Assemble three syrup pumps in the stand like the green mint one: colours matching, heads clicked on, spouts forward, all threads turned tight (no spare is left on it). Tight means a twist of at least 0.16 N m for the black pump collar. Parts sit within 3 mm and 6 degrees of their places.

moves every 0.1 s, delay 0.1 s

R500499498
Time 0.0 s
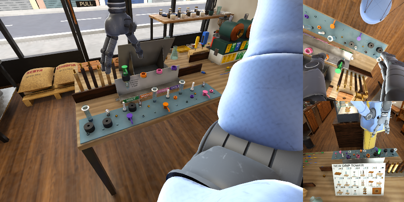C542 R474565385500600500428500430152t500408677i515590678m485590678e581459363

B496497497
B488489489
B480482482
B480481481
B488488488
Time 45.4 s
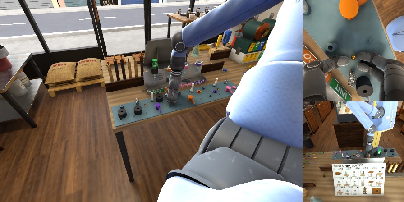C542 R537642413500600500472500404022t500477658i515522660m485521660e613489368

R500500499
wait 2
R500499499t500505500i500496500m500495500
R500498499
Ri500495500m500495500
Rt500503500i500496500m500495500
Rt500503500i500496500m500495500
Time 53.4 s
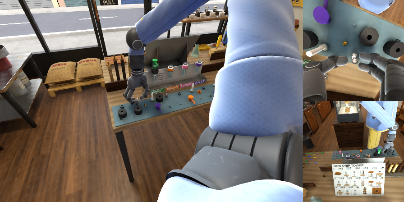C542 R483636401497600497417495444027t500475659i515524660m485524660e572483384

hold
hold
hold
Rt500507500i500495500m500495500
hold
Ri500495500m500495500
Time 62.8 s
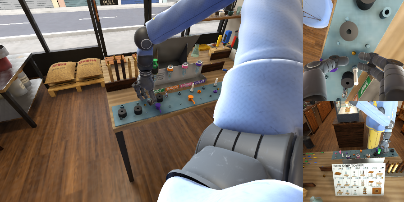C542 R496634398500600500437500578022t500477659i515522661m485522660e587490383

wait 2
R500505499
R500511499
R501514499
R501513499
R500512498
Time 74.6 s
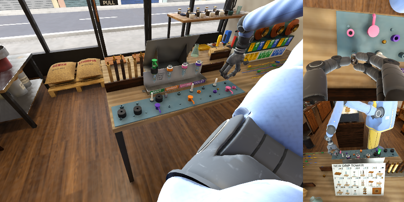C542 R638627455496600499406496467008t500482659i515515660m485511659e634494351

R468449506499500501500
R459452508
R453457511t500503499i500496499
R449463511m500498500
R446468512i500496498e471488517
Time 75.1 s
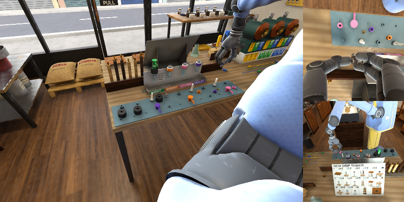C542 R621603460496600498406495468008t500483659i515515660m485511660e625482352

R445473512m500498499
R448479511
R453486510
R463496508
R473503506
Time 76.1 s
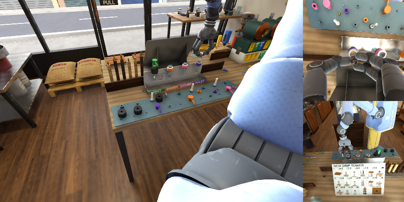C542 R587595468496600497406495468007t500483659i515514660m485510660e611478361

hold
Rm500500501
hold
hold
R500502498
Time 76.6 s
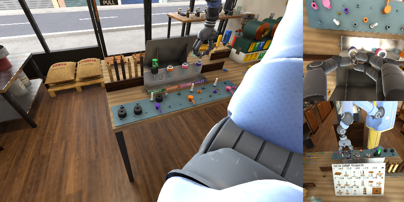C542 R587595468495600498406495467007t500483659i515514660m485510660e611478361

R499505498501500499500t500502499
R499506498
R499504499
R500503499
R500504498
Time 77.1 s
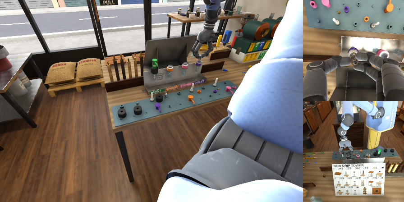C542 R586598468496600498406496467007t500483659i515514660m485510660e611479362

R500507498
R500510498
hold
R500501498
hold
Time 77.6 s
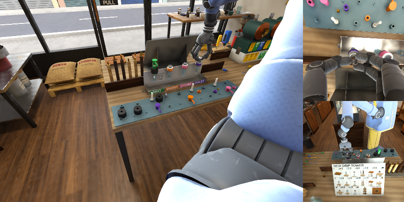C542 R586602468496600498406496467007t500483659i515514660m485510660e612482363

hold
R500498499
hold
Ri500497498
R500499498t500501500i500499500
Rt500499500i500501500m500501500
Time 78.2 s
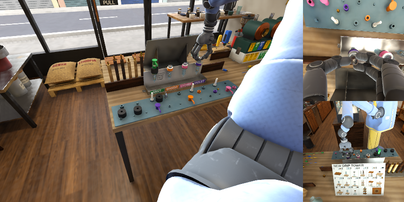C542 R587602468496600498406496467007t500483659i515515660m485510661e613482363

Rt500498500i500502500m500502500
R499498499t500496500i500503500m500504500
Rt500495500i500504500m500505500
Rt500493500i500508500m500513500
Rt500496500m500510500
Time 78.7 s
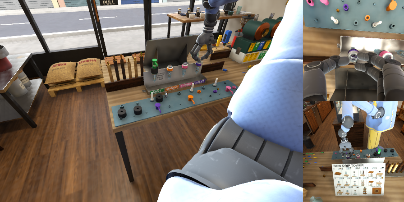C542 R586603468496600498406496467017t500478659i515519661m485515661e613482363

Ri500504499
hold
hold
R500493498
R500487498
R500483498
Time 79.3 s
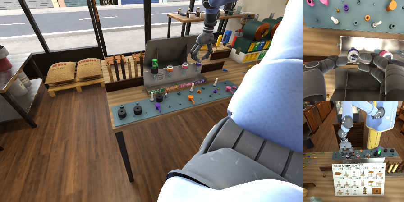C542 R586602468496600498406496467027t500474659i515524660m485524661e612482363

R500484498
R500489499
R500495499
hold
hold
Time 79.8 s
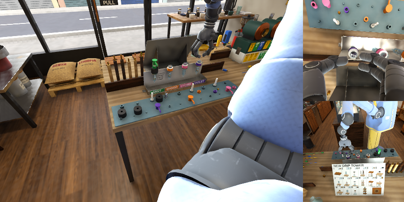C542 R586597468496600498406496467027t500474659i515524660m485524661e611479362

hold
Ri500500501
Rt500492507i500508507m500508506
Rt500474517i500528517m500528517
Rt500453519i500550518m500551518
Rt500449510i500554509m500555509
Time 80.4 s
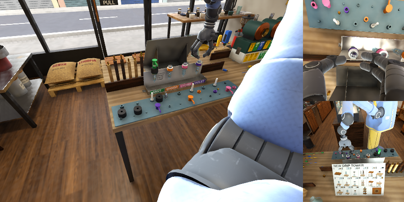C542 R586597468496600498406496467048t500464668i515535669m485535669e611479362

Rt500462500
Rt500480496i500517497m500517497
Rt500492498
hold
Rt500505500i500496500m500496500
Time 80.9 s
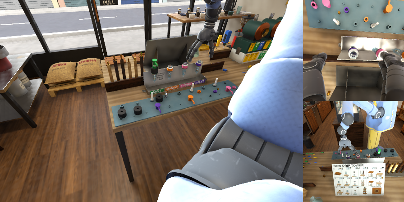C542 R586597468496600498406496467152t500409677i515589678m485590678e611479362

R501495497t500512500i500488500m500488500
R503492496t500511500i500488500m500488500
R506491494t500509500i500489500m500489500
R509493492t500507500i500489500m500489500
R513496490t500506500i500489500m500489500
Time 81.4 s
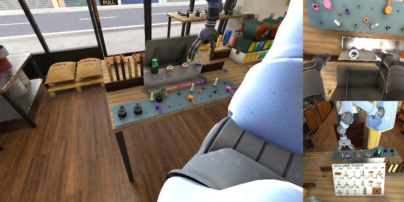C542 R588595467496600498406496468132t500421677i515576678m485576678e612478360

R516498489499500501500t500506500i500489500m500489500
R519501486t500507500i500489500m500489500
R521503485t500507500i500489500m500489500
R523506483499500501500t500508500i500489500m500489500
R524508483t500509500i500488500m500489500
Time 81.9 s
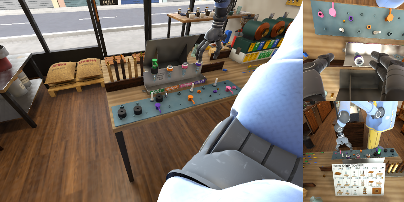C542 R596595462495600498406495468104t500432677i515558678m485559678e618478355

R524511483499500501500t500509500i500488500m500488500
R523513484499500501500t500509499i500488500m500488500
R521515484498500501500t500509500i500488500m500488500
R520517485t500509500i500488500m500488500e508509500
R516518488499500500500t500511500i500488500m500487500
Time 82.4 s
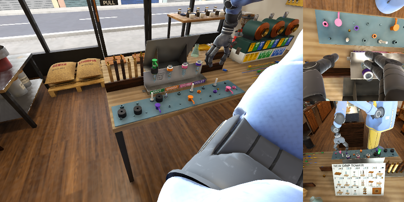C542 R608602454492600496406491468072t500446677i515540678m485541678e627481349

R514518490t500512500i500487500m500487500
R511517492499500501500t500512500i500488500m500487500
R508516494t500513500i500494500m500494500
R504514496t500513500i500495500m500495500
R502512497t500513500
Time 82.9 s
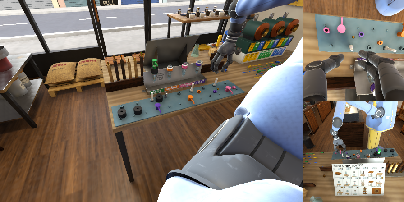C542 R615612449491599494406490468037t500464677i515523678m485523679e631485348

R501510497t500502499i500496499m500496499
R500508498t500504498i500495498m500495498
R500505498t500503499i500499499m500499499
R500503498t500506499i500499499m500499499
Rt500505500i500499500m500499500
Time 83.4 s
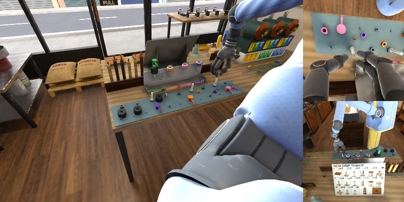C542 R616618449491599494406490468020t500475676i515518677m485518677e632488349

hold
Rt500502500
Rt500498501i500503501m500503501
Rt500498501
hold
hold
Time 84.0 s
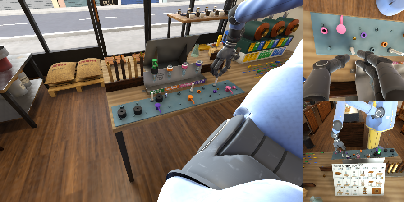C542 R616619449491599494406490468018t500479676i515519678m485519678e633488349

R499505499
R499513499
R500519499
R500519499
R500515498
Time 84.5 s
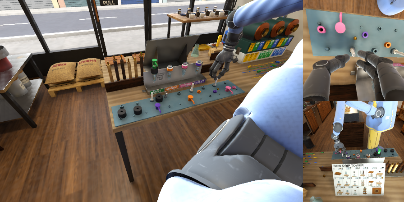C542 R616625449491599494406490468019t500478676i515520678m485520678e633491350

R500509498
R500504498
hold
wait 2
Rt500505500i500496500m500495500
hold
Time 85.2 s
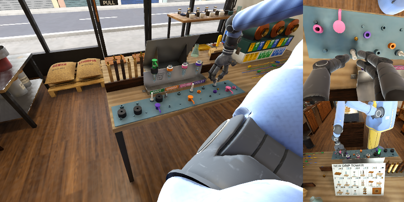C542 R616629449491599494406490468019t500478676i515520678m485520678e634494352

Rt500505500i500495500m500495500
Rt500505500i500495500m500495500
Rt500505500i500495500m500495500
Rt500505500i500495500m500495500
Rt500499500i500500499m500495500
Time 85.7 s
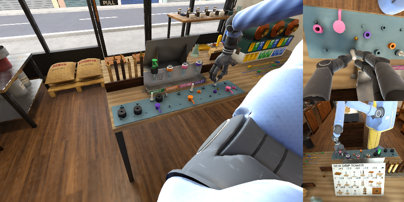C542 R616629449491599494406490468005t500486677i515514678m485513678e634494352

Rt500501500i500499500m500499500
Rt500506497i500495498m500497498
Rt500512495i500491497m500494497
Rt500514494i500488495m500492496
Rt500511495
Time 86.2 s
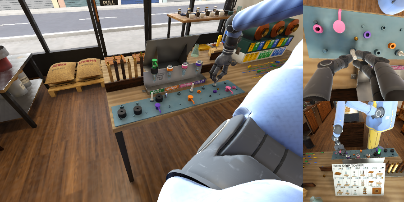C542 R616629449491599494406490468000t500489676i515513678m485507676e634494352

R499494499i500487495
R499487499
R499477499
R498467500
R493457504
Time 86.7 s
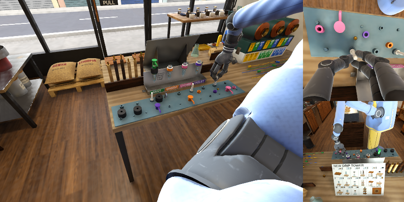C542 R615625449491599494406490468000t500490675i515513678m485504675e634492350

R486449509499500500500
R479447513
R473448518499500501500e467480517
R468453521498500501500e463483521
R465457524e459487525
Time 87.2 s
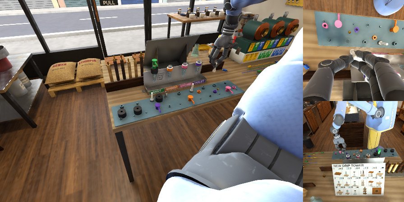C542 R607600455491599493406489468000t500490675i515513678m485504675e624480352

R464465524499500501500
R465473522
R470483519
R477493515
R485502510
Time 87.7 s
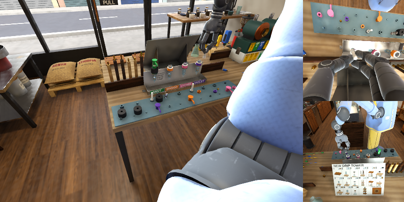C542 R590584467491599491406488468000t500490675i515513678m485504675e606474362

R493507504
R498507499
hold
hold
hold
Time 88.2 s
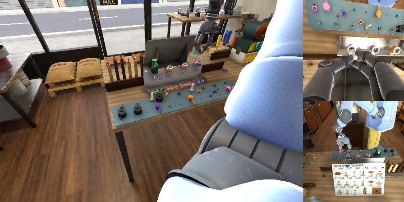C542 R586587470490599491406488468000t500490675i515513678m485504675e603476365

Ri500486494
hold
hold
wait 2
R501503498500500501500
R502508497500500502500
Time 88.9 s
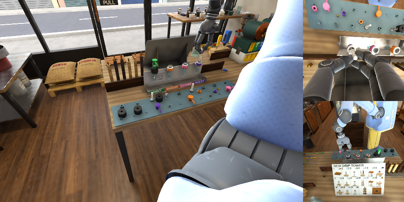C542 R586587470490599491406488468000t500490675i515513678m485504675e604476365

R503509497
R501506498
R499504498
R499503498
R500502498
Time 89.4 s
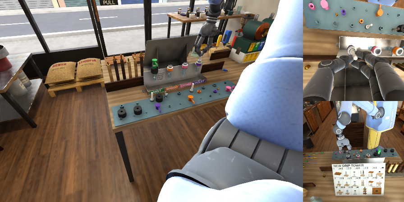C542 R586591470488599491406486468000t500490675i515513678m485504675e606479365

hold
hold
hold
R500505498
R500510498t500509497i500485494
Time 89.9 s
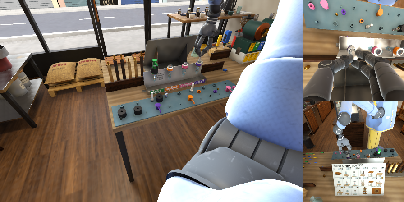C542 R586592470488599491406486468000t500490675i515513678m485504675e607479365

R500513498
R500514499
R500514499
R500513498
R500509498
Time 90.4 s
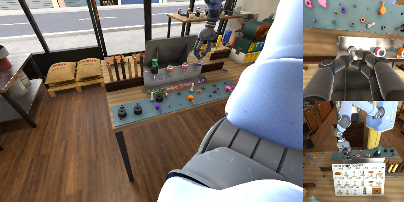C542 R586598470488599491406486468000t500490676i515513678m485504675e608482367

Rt500510495i500487495
R500505498
hold
hold
Rt500508497i500485494
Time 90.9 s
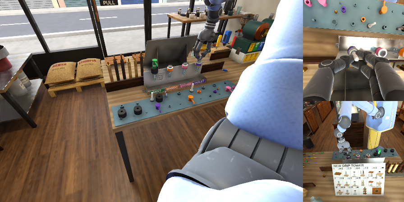C542 R586598471489599491406486468000t500493674i515515679m485504675e608483367

Rt500506498i500489496m500497499
R500502498t500502499i500496499m500499500
R500500498t500499500i500501500m500501500
Rt500498500i500502500m500502500
Rt500497500i500503500m500504500
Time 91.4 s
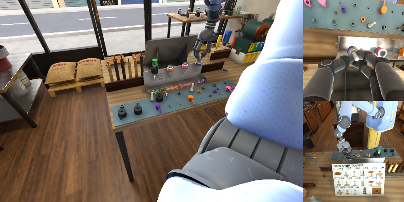C542 R586598470489599491406486468000t500492674i515517679m485505675e608483367

Rt500495500i500503499m500505500
Rt500488502i500506499m500511502
Rt500485503i500504499m500511502
Rt500487503i500501500m500509502
Rt500496502i500498500
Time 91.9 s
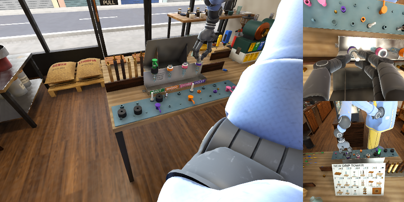C542 R586599470488599491406486468018t500479676i515523678m485516677e609483367

R500497498m500503501
Rt500502500
hold
R499495498
R498490497501500499500
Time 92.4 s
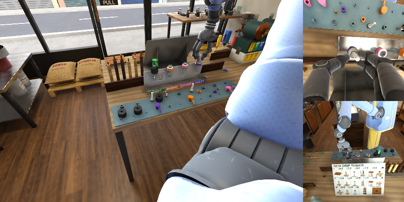C542 R586599470488599491406486468020t500478677i515521678m485520678e609483366

R498486496502500498500
R497485495503500497500
R498488496
hold
hold
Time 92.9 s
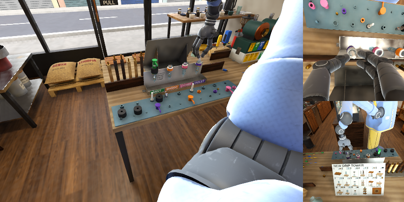C542 R585593469491599494406490468020t500478677i515521678m485520678e609479364

hold
hold
Rt500504500i500496500m500496500
Rt500505500i500495500
Rt500505500i500495500m500495500
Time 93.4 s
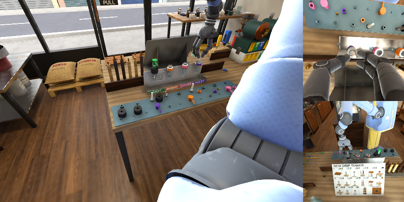C542 R586593469491599494406490468016t500480676i515519678m485518678e609479364

Rt500505500i500495500m500495500
Rt500505500i500495500m500495500
Rt500505500i500495500m500495500
Rt500502500i500498500m500495500
Rt500499500i500500499m500495500
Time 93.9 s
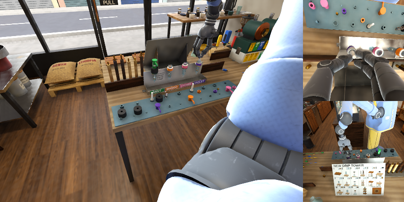C542 R586593469491599494406490468003t500487677i515513679m485511678e609479364

Rt500504498i500496498m500498499
Rt500511495i500490496m500495497
Rt500517493i500486495m500491495
Rt500516493i500485494m500491496
Ri500484493
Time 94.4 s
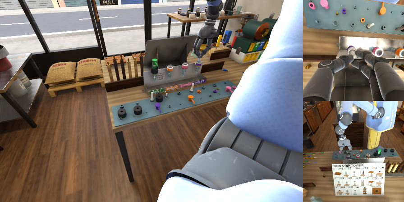C542 R586593469491599494406490468000t500490675i515513678m485504675e609479364

Ri500483493
Rt500511495i500484494m500497499
Rt500506498i500488496m500501501
Rt500504499i500490497m500502501
Rt500505498
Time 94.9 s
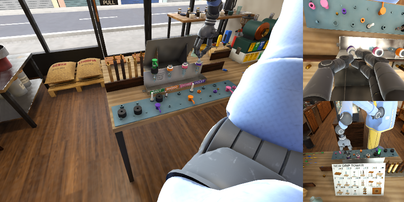C542 R585593469491599494406490468000t500490676i515513679m485504676e609479364

hold
hold
R500499500
hold
R501499500
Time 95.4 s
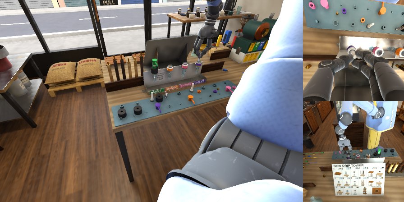C542 R586593469491599494406490468000t500489676i515513679m485505676e608479364

R501504500t500507496i500489495m500499499
R501509500t500506497
R500513499t500507497i500488495m500498499
R500514498t500509497i500487495m500497499
R499509499t500511495m500496498
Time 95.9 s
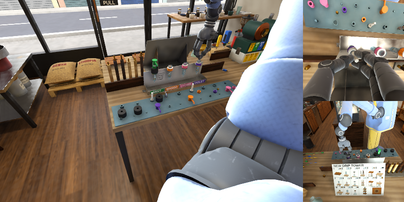C542 R586597470492599494406490468000t500491675i515508676m485504675e609481365

Rt500511495i500493498m500495498
Rt500512495i500495498m500493497
Rt500511495
Rt500512495i500496498
hold
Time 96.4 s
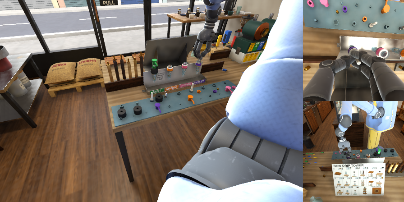C542 R586598470492599494406490468000t500494674i515501674m485504675e609482366

Rt500511495i500497499
R497500498t500505497i500502501m500498499
Rt500493501i500512503m500508501
R498499498t500485502i500519504m500515502
Rt500484503i500521504m500514502
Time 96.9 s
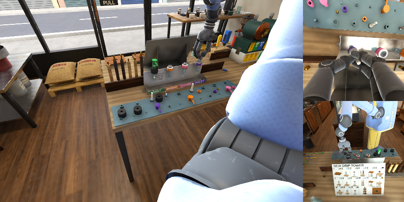C542 R586598470492599494406490468000t500492674i515503674m485508676e609482366

Rt500486503i500520504m500509502
Rt500495501i500509502
R500498498t500499500i500501500
Rt500501500
Ri500497500
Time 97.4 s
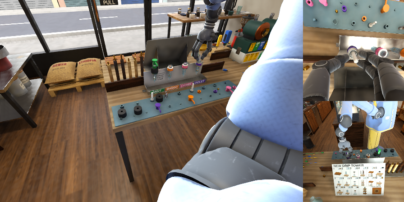C542 R586598470492599494406490468022t500477677i515523678m485520678e610482365

Rt500501500
Ri500499500
hold
R500497498
R499493498
R498488498
R498485499
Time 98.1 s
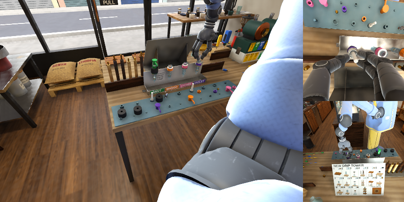C542 R586597470491599494406490468020t500478677i515520678m485520678e609481365

R498486499
R499491499
hold
hold
Rt500504500i500496500m500496500
Rt500505500i500495500m500495500
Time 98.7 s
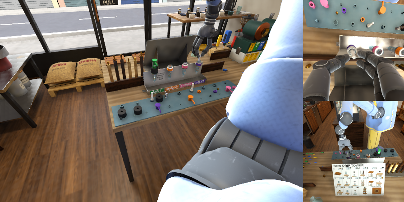C542 R585593470491599494406490468020t500478677i515520678m485520678e608479364

Rt500505500i500495500m500495500
Rt500505500i500495500m500495500
Rt500505500i500495500m500495500
R500498498t500505500i500495500m500494500
Rt500505500i500495500m500494500
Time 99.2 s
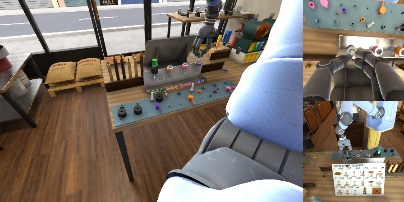C542 R585593470491599494406490468005t500485677i515513678m485513678e608479364

Rt500503499i500497499m500498499
Rt500509496i500492497m500495497
Rt500515492i500488494m500491495
Rt500516492i500486493m500490495
Rt500515493i500484493m500492497
